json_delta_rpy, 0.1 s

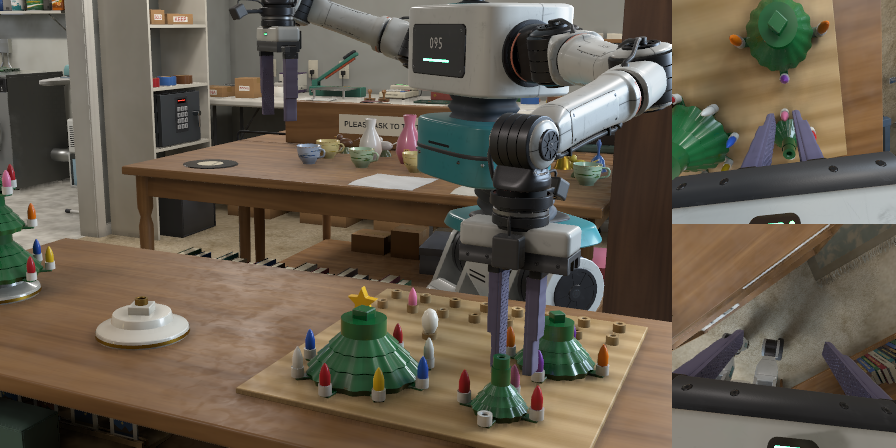R 404 -176 1032, 0 0 -100, 0 -100 0, 128. L 398 662 817, 0 0 -100, -58 81 0, 28. Base. Camera 955 1465 1203, -37 -90 -23, -92 38 0

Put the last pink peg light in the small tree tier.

{"left": {"position": {"x": -1.3, "y": -15.0, "z": 11.4}, "rotation": {"roll": 0.3, "pitch": -0.7, "yaw": 0.0}}}
